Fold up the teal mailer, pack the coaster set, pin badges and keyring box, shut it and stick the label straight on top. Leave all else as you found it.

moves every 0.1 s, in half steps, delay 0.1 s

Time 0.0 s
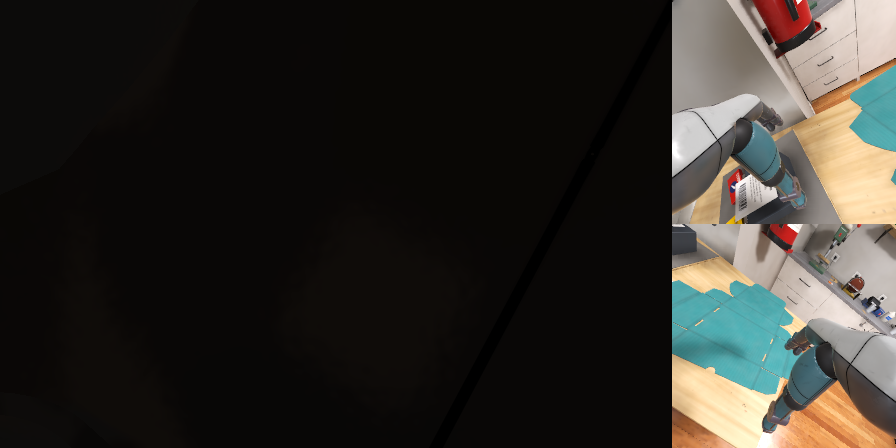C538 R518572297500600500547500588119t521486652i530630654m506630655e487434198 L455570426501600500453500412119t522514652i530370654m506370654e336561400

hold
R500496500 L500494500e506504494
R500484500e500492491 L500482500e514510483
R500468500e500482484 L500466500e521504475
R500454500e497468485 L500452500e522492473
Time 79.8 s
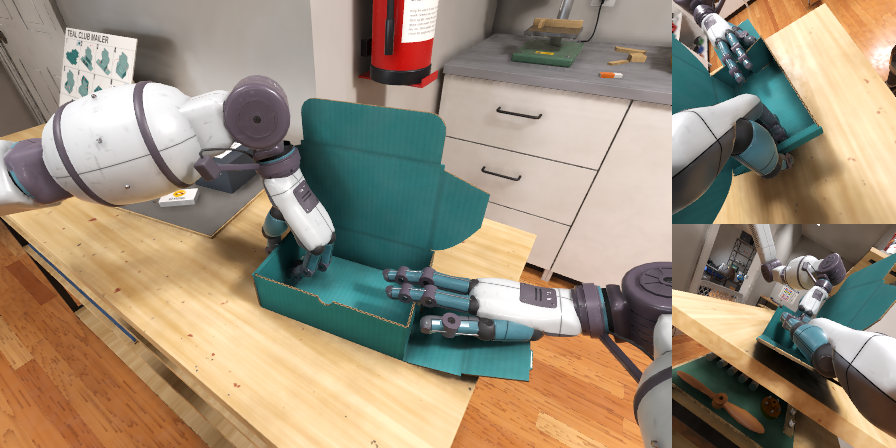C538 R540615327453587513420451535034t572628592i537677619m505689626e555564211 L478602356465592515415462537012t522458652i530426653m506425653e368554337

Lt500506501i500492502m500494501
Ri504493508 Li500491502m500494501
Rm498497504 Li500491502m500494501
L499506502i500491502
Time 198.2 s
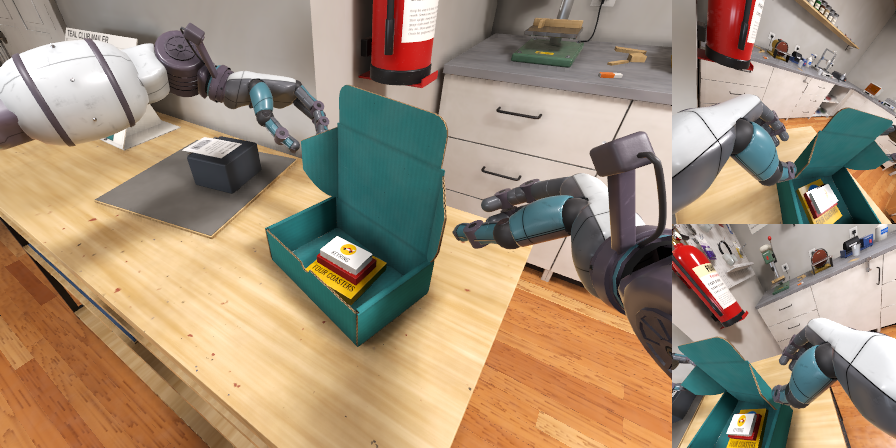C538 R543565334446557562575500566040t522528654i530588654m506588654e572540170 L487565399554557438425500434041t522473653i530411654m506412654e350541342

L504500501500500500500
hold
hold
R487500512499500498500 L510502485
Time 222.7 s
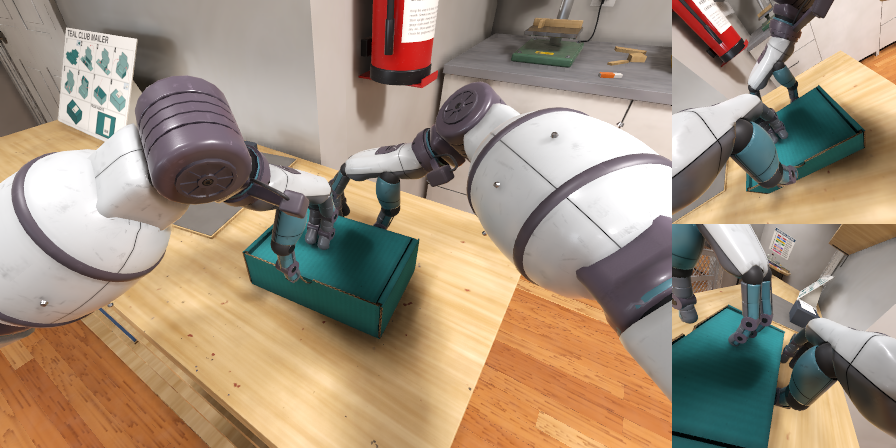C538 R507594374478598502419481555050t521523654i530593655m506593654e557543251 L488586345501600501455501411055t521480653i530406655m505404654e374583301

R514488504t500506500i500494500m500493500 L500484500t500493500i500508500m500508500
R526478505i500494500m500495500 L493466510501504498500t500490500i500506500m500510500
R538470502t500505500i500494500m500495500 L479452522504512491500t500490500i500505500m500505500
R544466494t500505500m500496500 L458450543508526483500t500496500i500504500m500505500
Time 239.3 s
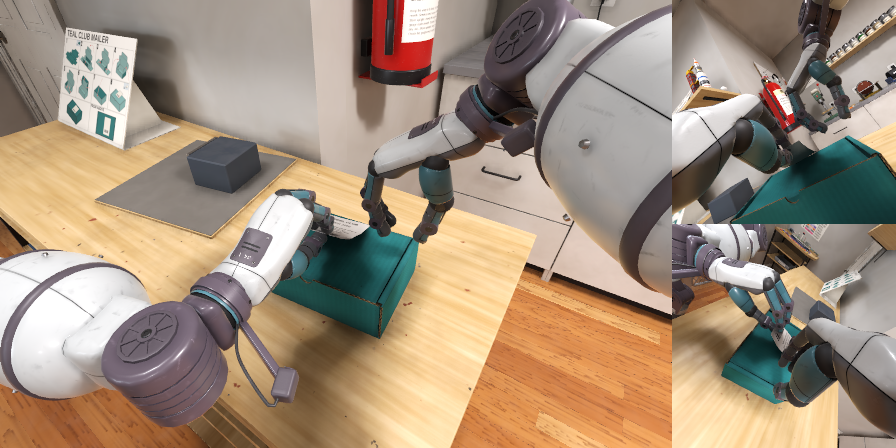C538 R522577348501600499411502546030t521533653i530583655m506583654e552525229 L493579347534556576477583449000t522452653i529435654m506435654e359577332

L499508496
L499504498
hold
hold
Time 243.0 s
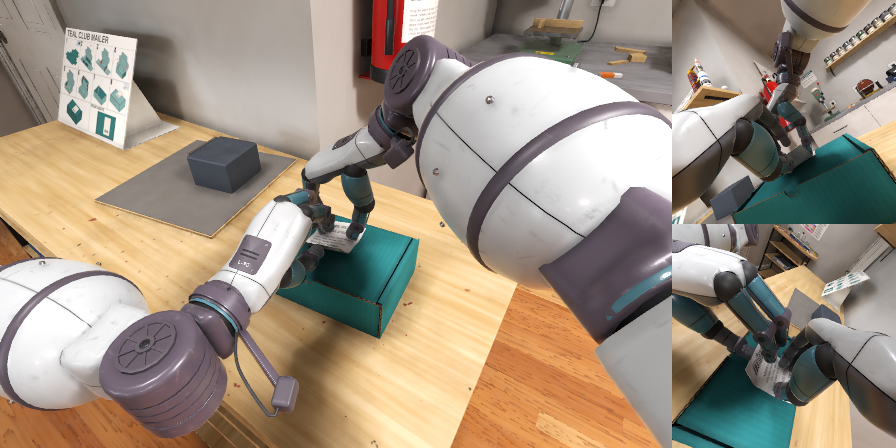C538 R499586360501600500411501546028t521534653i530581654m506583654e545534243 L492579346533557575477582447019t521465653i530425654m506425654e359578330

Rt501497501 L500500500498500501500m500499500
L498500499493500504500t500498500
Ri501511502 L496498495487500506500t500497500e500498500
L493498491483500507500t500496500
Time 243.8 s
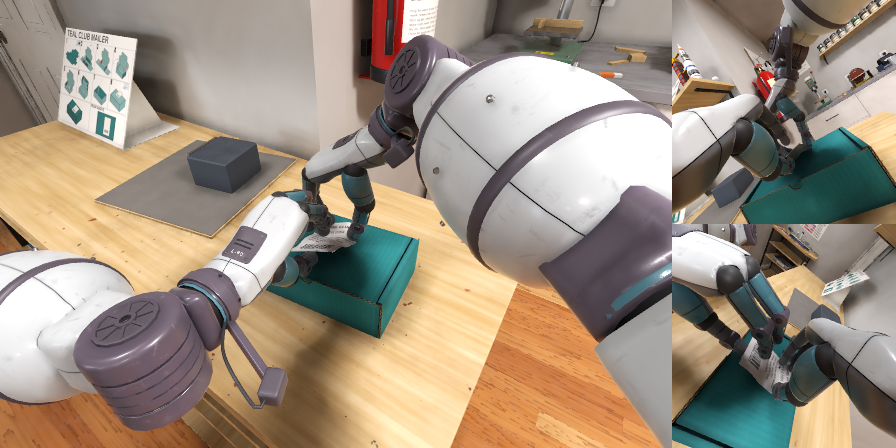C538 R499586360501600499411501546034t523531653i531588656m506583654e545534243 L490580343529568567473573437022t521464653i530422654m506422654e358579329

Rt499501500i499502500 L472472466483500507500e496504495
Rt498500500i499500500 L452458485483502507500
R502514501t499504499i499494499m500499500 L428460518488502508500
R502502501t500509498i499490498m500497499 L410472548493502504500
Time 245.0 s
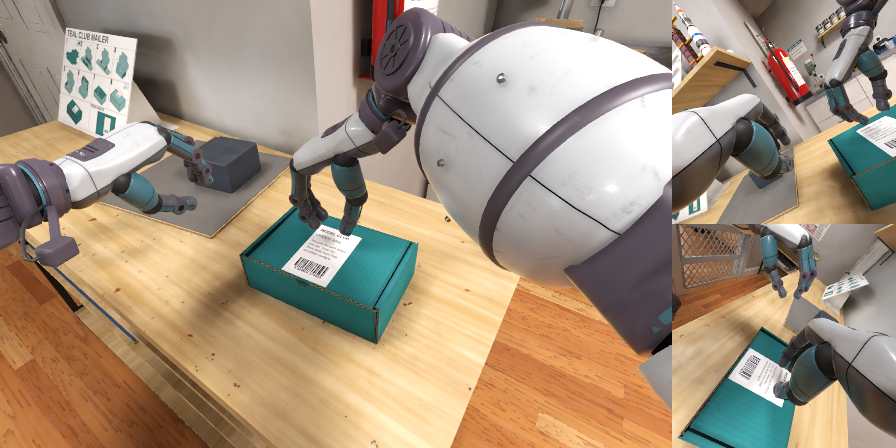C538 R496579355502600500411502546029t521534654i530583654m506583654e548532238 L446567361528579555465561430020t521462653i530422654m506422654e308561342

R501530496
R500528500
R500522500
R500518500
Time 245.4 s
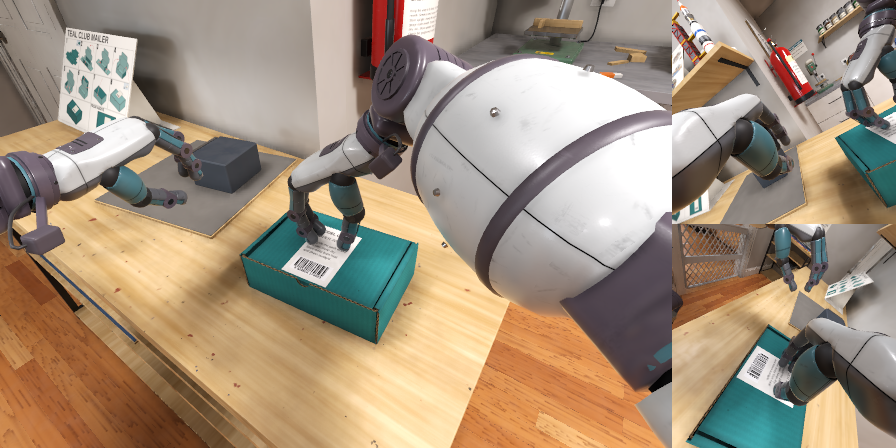C538 R495585353501600499411502546029t521533654i530583655m506583655e547534236 L441567364529579554464562430020t521462653i530422654m506422654e303558342

R500516500
hold
Rm500501500
Rt500500499
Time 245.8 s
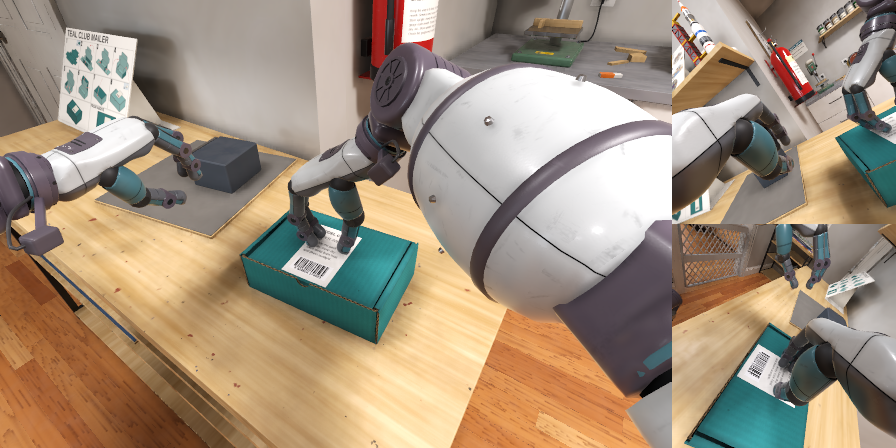C538 R495586353502600500411502546029t521533654i530583654m506583654e546534237 L441567364529579555464562430020t521462653i530422654m506422654e303558342

hold
hold
Rm500502501
Rt501501500i500502501
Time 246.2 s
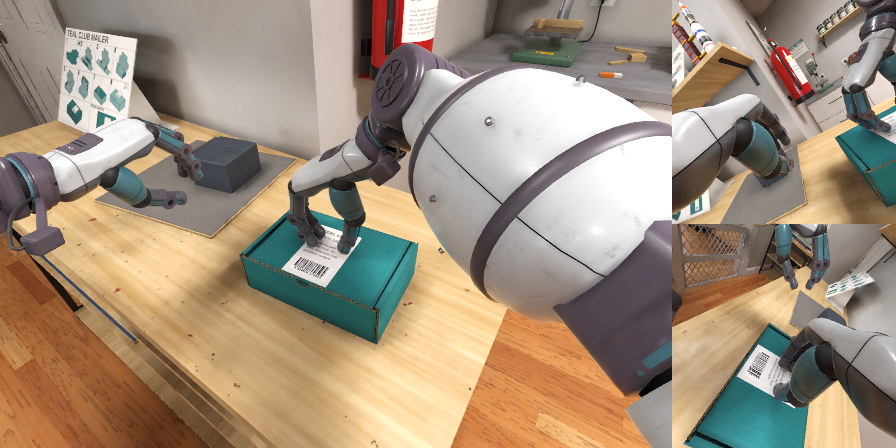C538 R495586353501600500411501546030t521532653i530582654m506582654e546534237 L441567364529579555464562430020t521462653i530422654m506422654e303558342

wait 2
R502500499
R500486500
R500468500m500502501
R500456500m500499500e510476506 L501498502
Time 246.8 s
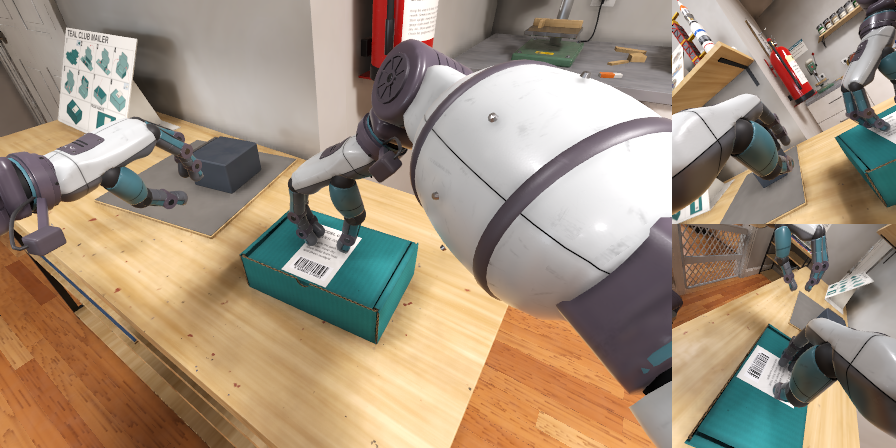C538 R495585353501600499411501546031t522533653i530584655m506584655e547534236 L441567364529579555464562430020t521462653i530422654m506422654e303558342

R502464508500502500500i500499500 L500500500
R505482517
R506502521
R508512521500502500500
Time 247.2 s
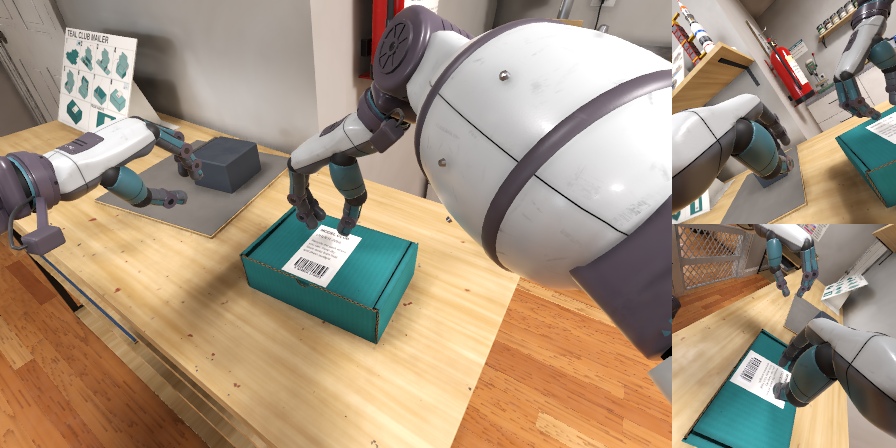C538 R496579355501600500411501546030t522533653i530583655m506583655e548531238 L441567364529579555464562430020t521462653i530422654m506422654e303558342

R503524512
R499530502
R500530500
R502528499
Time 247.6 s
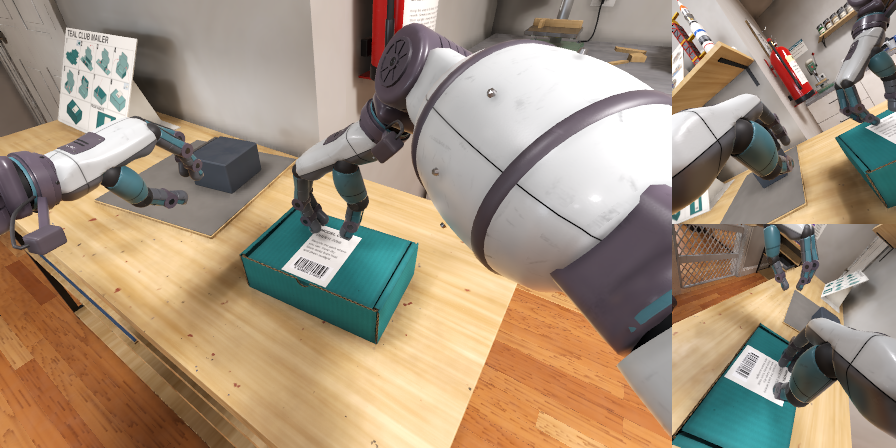C538 R496583357501600499412501547030t522533653i530583655m506583655e546533240 L441567364529579555464562430020t521462653i530422654m506422654e303558342

R500526500
R500522500
R501518498t499500500i500501500m500501500
hold
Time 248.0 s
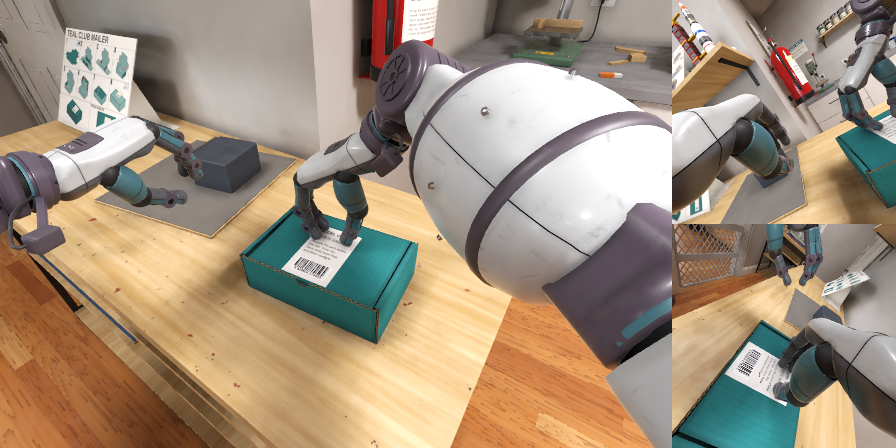C538 R496586357501600500412501547029t522533653i530582655m506582654e546534240 L441567364529579555464562430020t521462653i530422654m506422654e303558342

R502518499
Ri500502500m500502500
R502516499t500500501m500502501
R502504499
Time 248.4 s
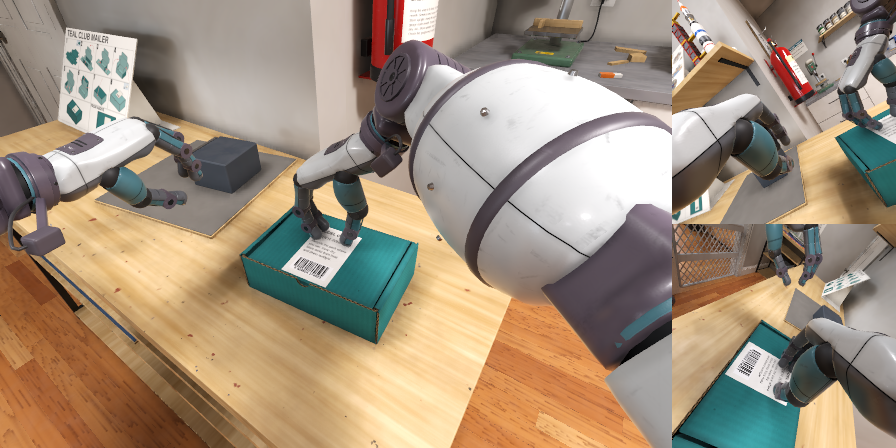C538 R496586357501600500412501547029t521533653i530582654m506583654e546534240 L441567364529579555464562430020t521462653i530422654m506422654e303558342

R502490499i501502501
R502472499
R498456494i501500500
R482462466i500499500
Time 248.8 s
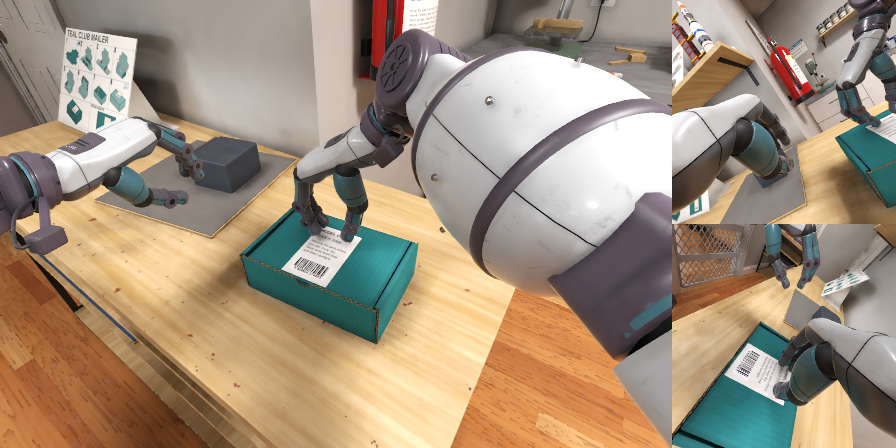C538 R497583357502600500412502547031t521533654i530584655m506584655e546533240 L441567365529579555464562430020t521462653i530422654m506422654e303558342

R466480437m500499500e518484453
R460500426
R466512433
R478522460
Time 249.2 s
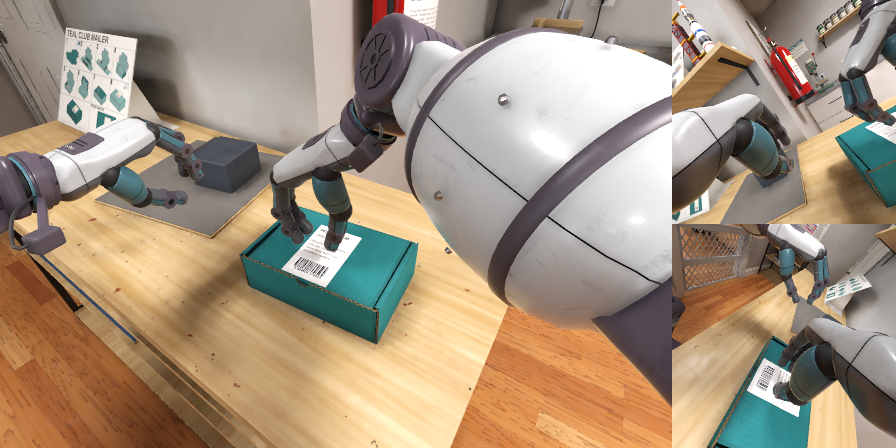C538 R490579345502600500412502547030t521533654i530584655m506583655e549530232 L441567364529579555464562430020t521462653i530422654m506422654e303558342

R492530486
R498532501
R501530502
R500526500
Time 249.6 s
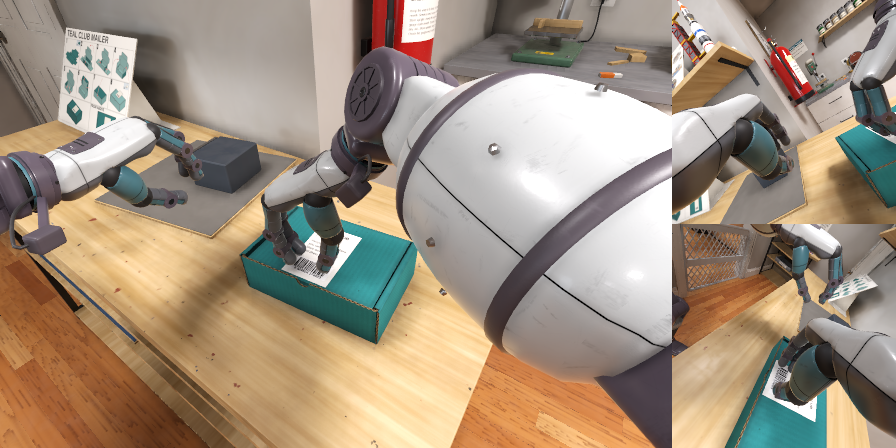C538 R488585342502600500412502547030t521533654i530584655m506583655e549532227 L441567364529579555464562430020t521462653i530422654m506422654e303558342

R500522500
Rm500501500
R502516499t500500499i499500500
hold
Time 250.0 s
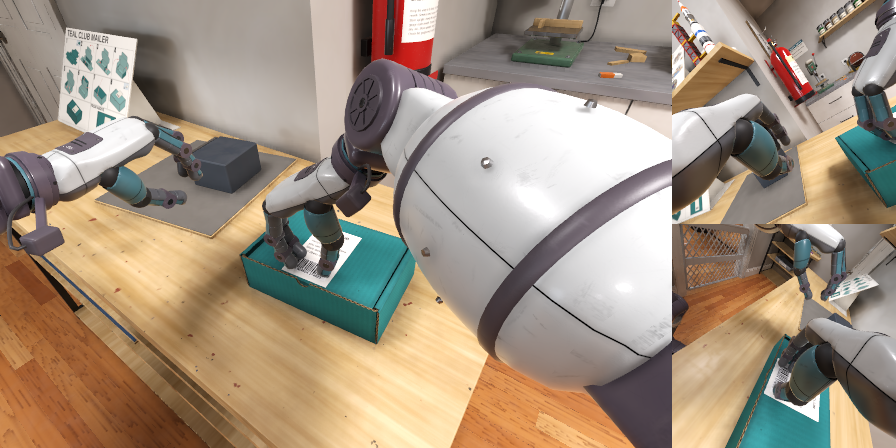C538 R488587342502600500412501547030t521532654i530583655m506583654e548533227 L441567364529579555464562430020t521462653i530422654m506422654e303558342

hold
R502502499t500499500i500503500m500503500 Lt500502500i500498500m500498500
R502490499t500496500i500507500m500508500 Lt500506500i500494500m500494500
R502472499t500492500i500512500m500512500 Lt500509500i500491500m500491500
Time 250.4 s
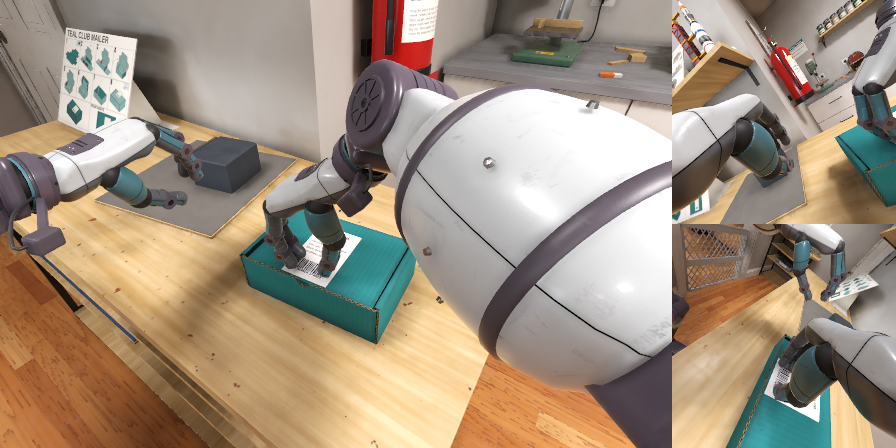C538 R488587342501600499412501547032t521531653i530584655m506584654e548533227 L441567364529579554464562430022t521463653i530421654m506421654e303558342

R506454498t500492500i500509500m500508500 Lt500511500i500489500m500490500
R525438487500502500500i500504500 Lt500510500i500490500m500490500
R553432475500506500500 Lm500494500
R588446467501518504500e527444432
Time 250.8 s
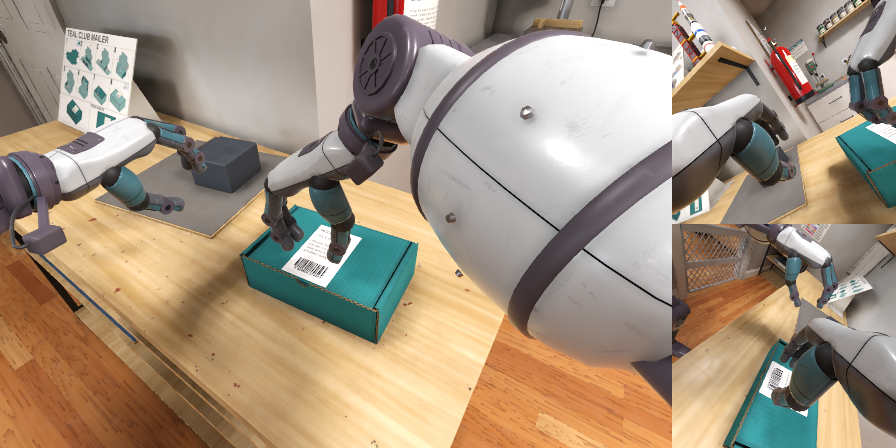C538 R490578341501600500412501548050t521524653i530594655m506594654e550530226 L441567364529579555464562430044t521474653i530410654m506410654e303558342

R612468464504530505500e524442408
R628482460504538507500e519442397
R630488459504540507500e513442399
R630486461506540507500
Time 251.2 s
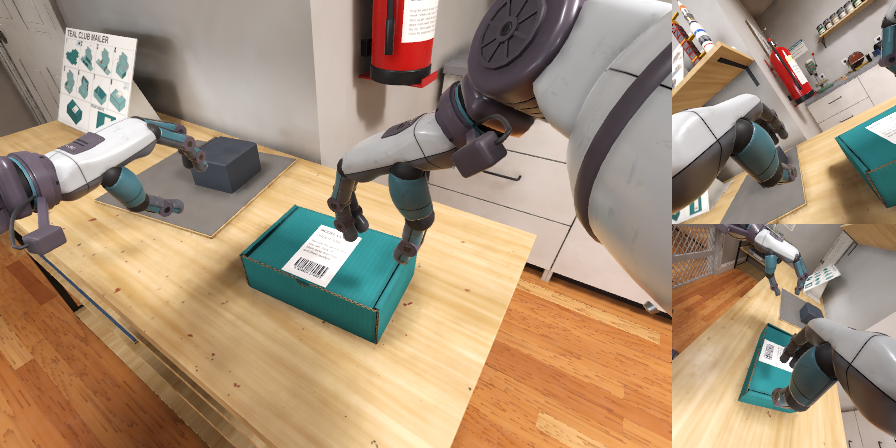C538 R515569332498600502425497566050t521523653i530594655m506594654e555518209 L441567364529579554464561430050t521477653i530407654m506407655e303558342

R627488464505538505500
R605492468505532503500
R577494478504524501500
R538496489502514501500
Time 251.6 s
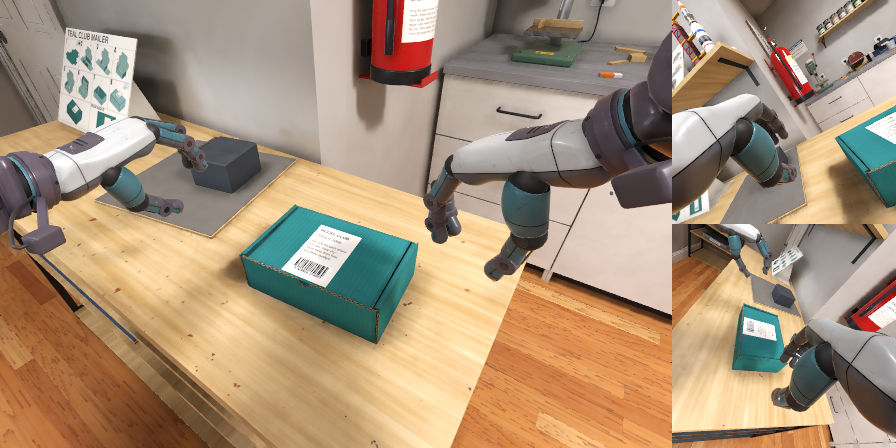C538 R539567325495600507444492583050t521523653i530593655m506594654e556507192 L441567364529579554464562430050t521477653i530407654m506407655e303558342

hold
R500502500
hold
hold
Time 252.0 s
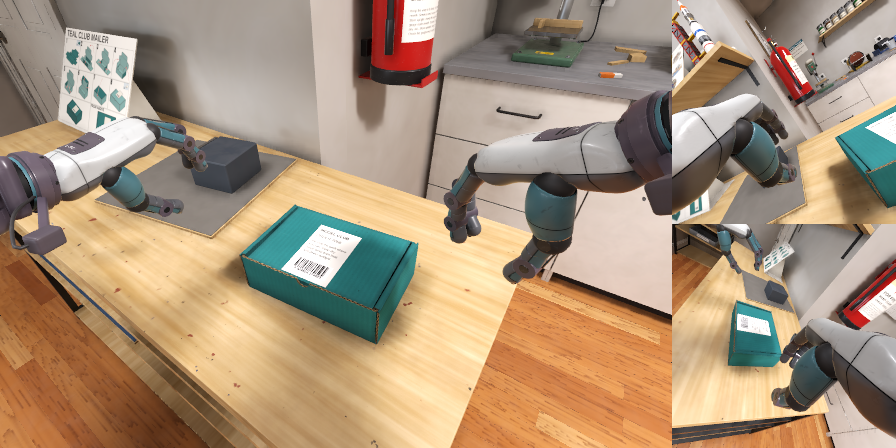C538 R542567325495600508448491585050t521523653i530593655m506594654e556504189 L441567364529579555464562430050t521477653i530407654m506407655e303558342

hold
L499500498
L499500498
hold
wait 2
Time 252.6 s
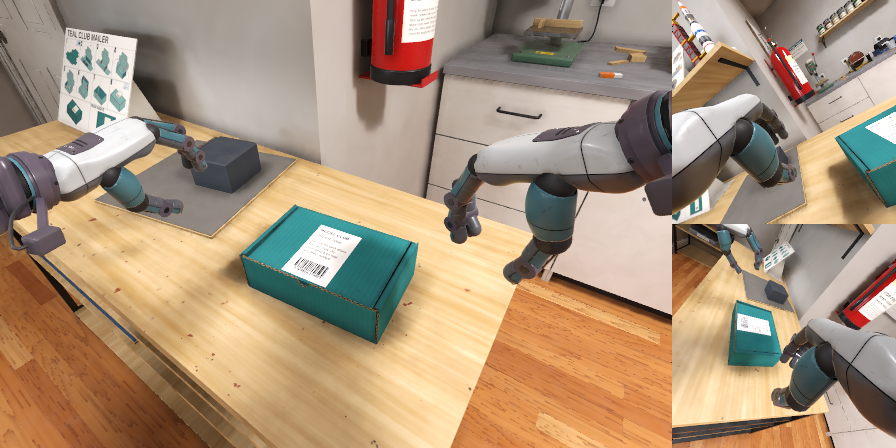C538 R542567325495600508448491585050t521523653i530593655m506594654e556504189 L441567364529579555464562430050t521477653i530407654m506407655e303558342

hold
hold
hold
hold
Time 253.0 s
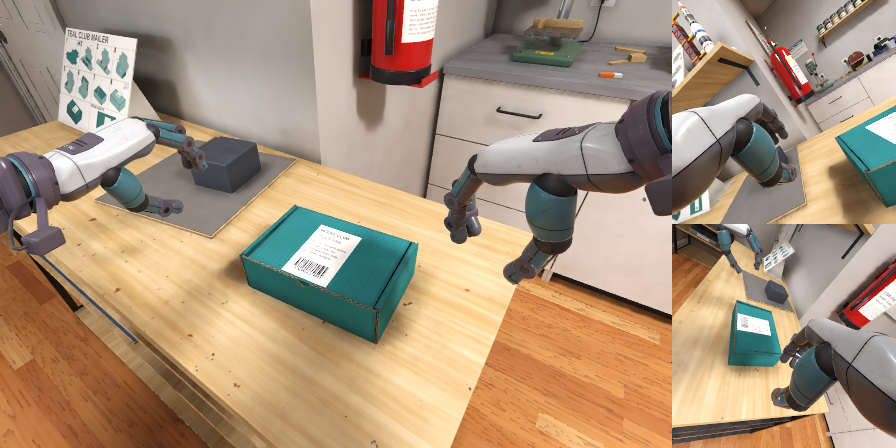C538 R542567325495600508448491585050t521523653i530593655m506594654e556504189 L441567364529579555464562430050t521477653i530407654m506407655e303558342

done
